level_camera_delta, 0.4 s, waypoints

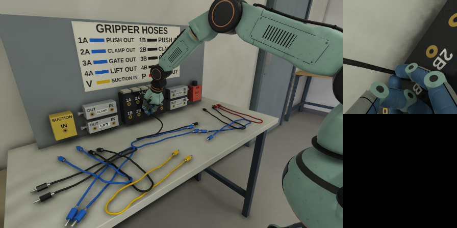R -116 347 889, -28 90 34, -57 -44 69, 15, tips 0 28 101, 9 -3 145, -8 -3 145. Base. Camera 413, 0 37 93, 100 1 0

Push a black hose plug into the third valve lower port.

R508504489501500502504t500500500i492516501m511514499 B500500500
